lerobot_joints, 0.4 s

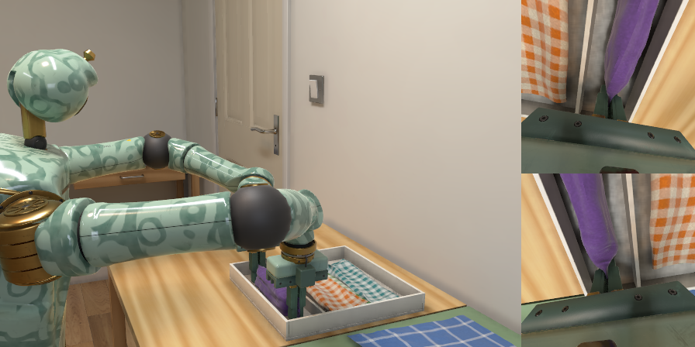R joints 117 32 -111 90 -104 85 -58, 583 -163 22, 0 5 -100, 100 -3 0, 3. L joints 113 12 -107 76 -104 88 -57, 592 36 21, -1 -5 -100, -100 3 1, 4. Torso joints 170. Base. Camera 101 -1042 521, 41 89 -21, 91 -42 -1
{"right_j1.pos": 117.0, "right_j2.pos": 32.5, "right_j3.pos": -111.1, "right_j4.pos": 90.5, "right_j5.pos": -104.3, "right_j6.pos": 85.4, "right_j7.pos": -58.4, "right_grip.pos": 3, "left_j1.pos": 113.5, "left_j2.pos": 12.0, "left_j3.pos": -107.1, "left_j4.pos": 75.7, "left_j5.pos": -103.8, "left_j6.pos": 88.4, "left_j7.pos": -56.8, "left_grip.pos": 3, "t1.pos": 170.4, "forward.pos": 0.0, "left.pos": 0.0, "turn_left.pos": 0.0}

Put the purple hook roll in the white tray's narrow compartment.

{"right_j1.pos": 116.9, "right_j2.pos": 32.5, "right_j3.pos": -111.1, "right_j4.pos": 90.6, "right_j5.pos": -104.4, "right_j6.pos": 85.2, "right_j7.pos": -58.2, "right_grip.pos": 3, "left_j1.pos": 113.3, "left_j2.pos": 11.9, "left_j3.pos": -107.2, "left_j4.pos": 75.4, "left_j5.pos": -103.8, "left_j6.pos": 88.3, "left_j7.pos": -56.9, "left_grip.pos": 3, "t1.pos": 170.3, "forward.pos": 0.0, "left.pos": 0.0, "turn_left.pos": 0.0}
